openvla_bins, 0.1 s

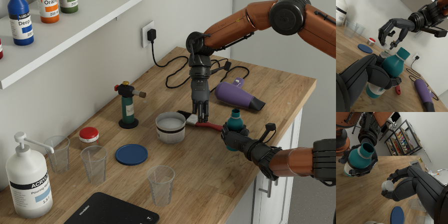R 106 13 1692, 1 83 55, -8 55 -83, 26, tips 13 19 104, 20 57 105, 5 58 105, -9 35 53. L 205 40 1718, 8 -49 87, 100 3 -8, 19, tips 12 -21 104, 17 -56 104, 3 -51 105, -11 -56 102. Camera 1085, -2 -84 -54

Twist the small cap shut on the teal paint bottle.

128 116 118 128 120 122 34 128 128 128 128 128 128 128 128 128 128 128 128 122 125 122 128 128 128 15 128 128 128 128 128 128 128 128 128 128 128 128
